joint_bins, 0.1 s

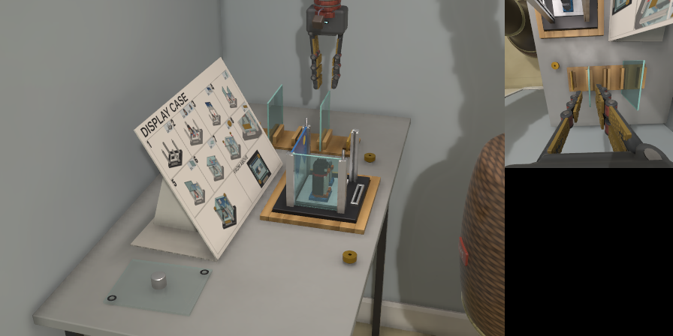R joints 52 28 28 74 0 50 53, 435 -521 181, 0 1 -100, 97 -26 -1, 28. Torso joints 235. Base. Camera 527 1096 794, 5 -88 -47, -100 -4 -3

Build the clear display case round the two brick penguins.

128 128 128 128 128 127 128 54 128 128 128 128
